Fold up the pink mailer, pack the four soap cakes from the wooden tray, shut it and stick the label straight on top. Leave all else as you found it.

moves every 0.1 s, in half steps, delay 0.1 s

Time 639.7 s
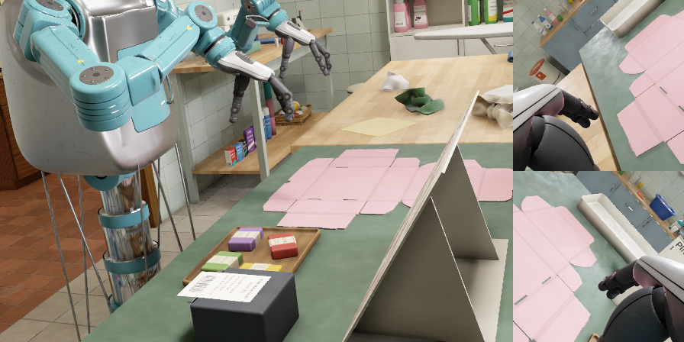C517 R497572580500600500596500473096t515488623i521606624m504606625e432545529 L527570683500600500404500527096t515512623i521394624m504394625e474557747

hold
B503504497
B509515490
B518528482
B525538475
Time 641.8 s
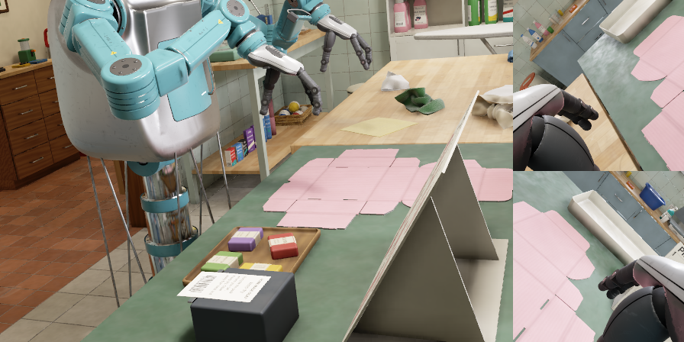C517 R512572588500600500592500462096t515488623i521606624m504606625e442545545 L554570688500600500408500539096t515512623i520394624m504405625e509557757

Lm502542456
Li498500500m502519468
hold
Lm500502493
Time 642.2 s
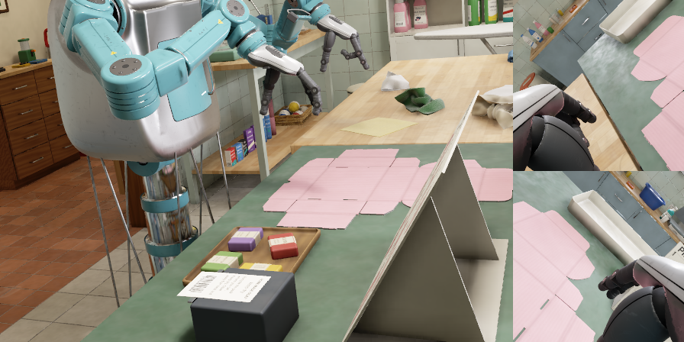C517 R512572588500600500592500462096t515488623i521606624m504606625e442545545 L554570688500600500408500539071t515512623i516396624m506456580e509557757

Lm500500495
Rm500498500
Ri498500500m500481499
Ri496500500m500456485
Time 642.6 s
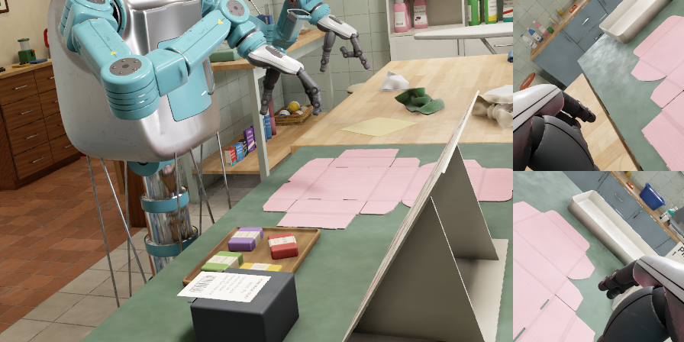C517 R512572588500600500592500462096t515488623i521606624m504605625e442545545 L554570688500600500408500539072t515512623i516395624m506456575e509557757

Ri495500500m501444462
Rm502457456
Ri498500500m502481468
hold
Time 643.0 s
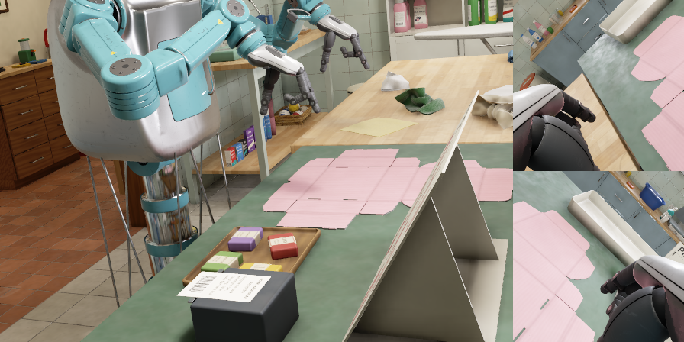C517 R512572588500600500592500462072t515488623i516604624m505545586e442545545 L554570688500600500408500539072t515512623i516395624m506456574e509557757

Rm501499493
Ri499499500m500500495
R509502508500484500500t500504501i499496501 L506502487501514498500t500494501i500506501
R525504524500462500500 L512504468500536496500t500489501i500511501
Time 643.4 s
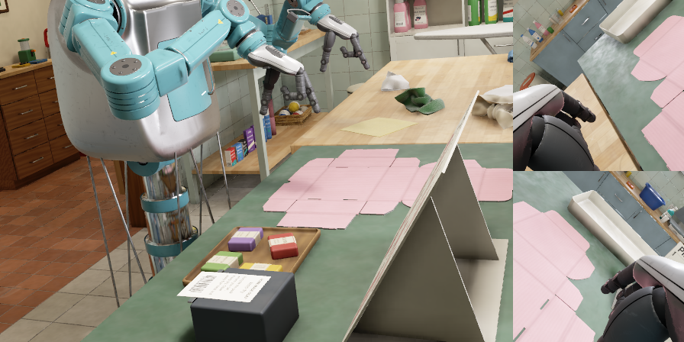C517 R512572589500600500593500463071t515488623i515604624m506544575e442545545 L554570687500600500408500539072t515512623i516395624m506456574e509557757

R536506533500446500500t500504501i500495501 L518506453500550496500t500488501i500511501
R540506535500442500500t500504501i500495501 L520506450498554495500t500489499i499512495
R540506535500440500500t500508502i500492502m500500498 L517506451498556495500t500490494i499513487
R539504536501440498500t500503501i500498501m500500499 L517504451498556495500t500488487i501514483
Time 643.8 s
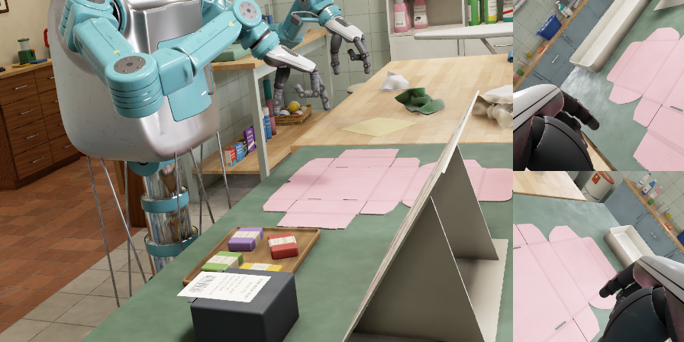C517 R520574595499600499600501500063t515493624i515598626m506544574e444544546 L558571678503600499428503569049t516498624i515411623m506456574e511557754

R539504536501440498500t500505501i500495501m500500499 L519506451498556495500t500489484i501511487
R539506536503440499500t500507501i501493501m500500497 L520506450498554495500t501490487i502510494
R540506535502442501500t500513501i501487501 L519506451498554495500t501489493i501510499
R539506536500442500500m500500497 L519506451499556493500t501490498i501505500
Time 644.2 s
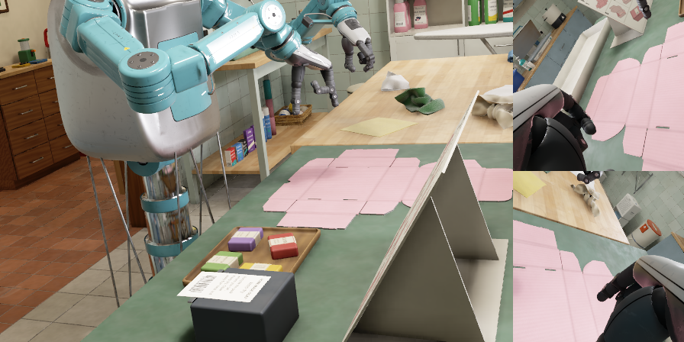C517 R528575603500600500590500543051t515501626i515590627m506544572e450543549 L562572667506600497461505592027t516484608i517427608m506456574e516556748

R539504536501440498500t500492498i500510498m500500503 L519506451499556493500t500495499i500504500
R539504536501440498500i499514498 L519506451498554495500t500499500
R528504525501456498500 L513504464500540496500
R512502512 L505502483499520497500t500499500
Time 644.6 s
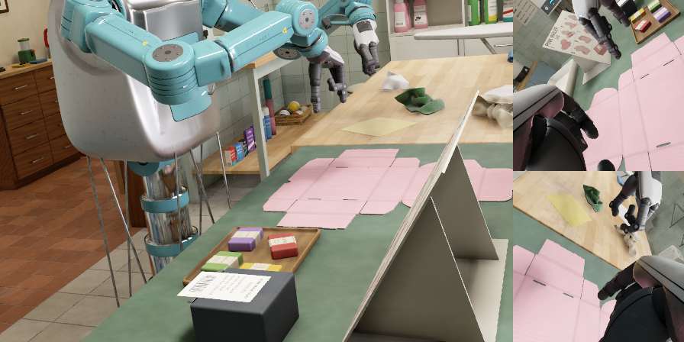C517 R536576611500600500565500576057t515498625i515596626m506544573e460542556 L566573657508599493500507600018t517477606i517432608m506456574e522553736

R501500503498494499500 Lt500500499i500502500
Lt500496499i501505499m500500498
R500500500500500500500 Lt500499500i500501500m500501500
Lt500496500i500502499m500500499
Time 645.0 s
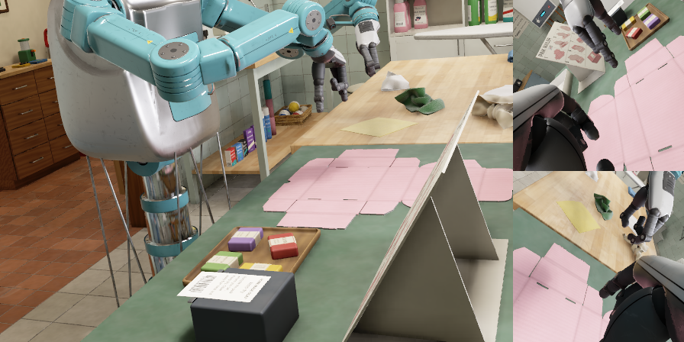C517 R537576612500600500561500579060t515495624i515598626m506544574e462542558 L566573656508599492505508600015t517475606i518435607m506456573e523553733

Lt500499500i499497500m500500501
R500506500 L500506500i500498500
R500522500e501538507 L502522501502500501500e502524496
R501540498e504568511 L502540501e504544495
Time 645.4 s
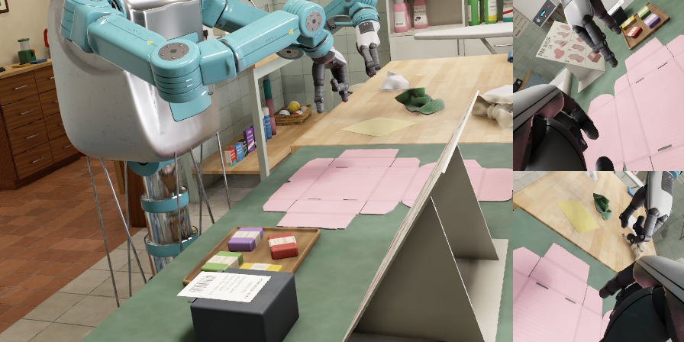C517 R537577611500600500561500579060t515495624i515598626m506544574e462542558 L566574656508599492505507600014t517473606i517433607m506456574e523553734

R500552500e504580511 L503550499e503556499
R502548501e505572509 L501546498e504552502
R500540500e506566507 L498540499e506548502
R498526499e506552507 L499526502e506538502
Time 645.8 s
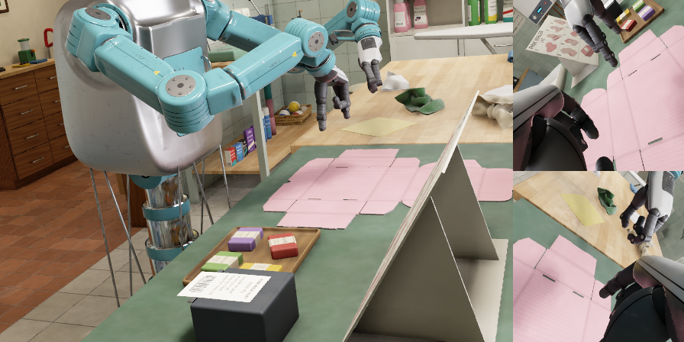C517 R537587611500600500561500579060t515495624i515598626m506544574e463557561 L566585656508599493505507600014t517474606i517433607m506456574e523563733

R499508502e504528506 L500508500
hold
hold
hold
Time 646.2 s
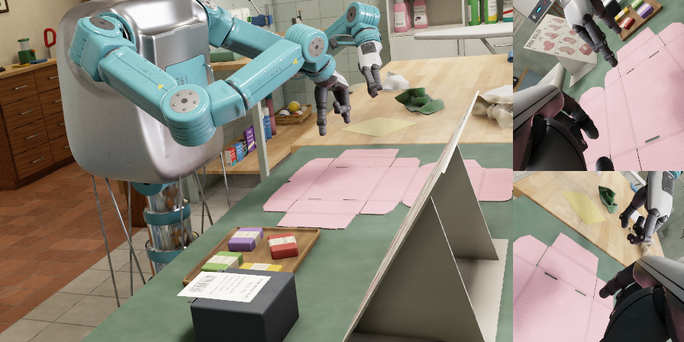C517 R537589611500600500561500579060t515495624i515598626m506544574e464564562 L566586656508599493505507600014t517474606i517433607m506456574e524568733

hold
R508542512500492500500 L513522495498504499500
R517580527500482500500 L524542489496506498500
R521598533500480500500 L531552485496508498500
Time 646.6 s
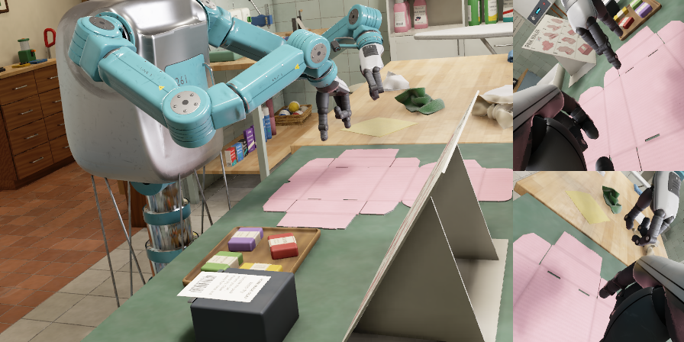C517 R538594613500600500558500582061t515495624i515598626m506544574e464565563 L568589655508599492507508600014t517474606i517433607m506456574e524568732

R520592528500482500500 L530552487496508498500
R513584521500486500500 L528550486494508498500
R507574514500490500500 L528550486494508498500
R504558506 L531550485497510497500
